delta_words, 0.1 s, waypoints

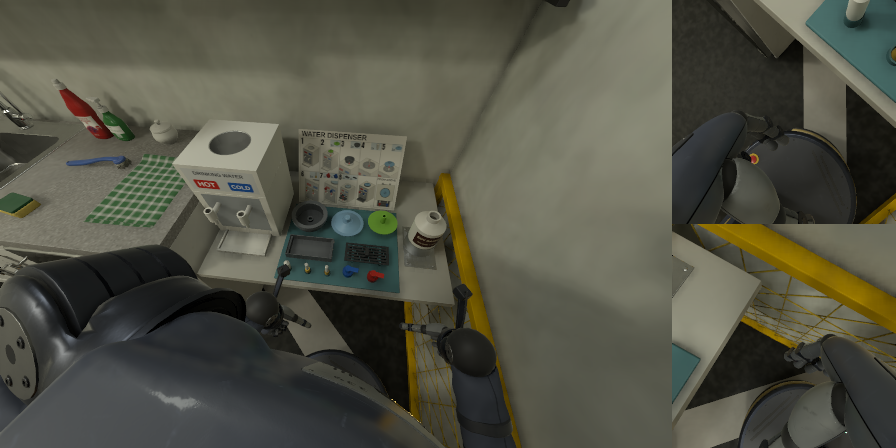R 222 643 122, -49 81 32, 85 53 -4, 96, tips 15 -12 123, 21 106 124, 4 106 125, -13 107 122, -28 104 102. L -118 712 157, 59 80 -11, 75 -60 -27, 77, tips 15 0 124, 23 -91 126, 6 -94 125, -10 -40 66, -21 -39 59. Base. Head 28 54. Camera 763, 0 81 59, 100 0 0

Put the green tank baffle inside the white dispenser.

R right 0 L right 38 up 23 away 44 tipaway 1 cw 13 tipleft 5 close 29t500483500i501514500m500516500r500500500l500500500 B500500500 E500500
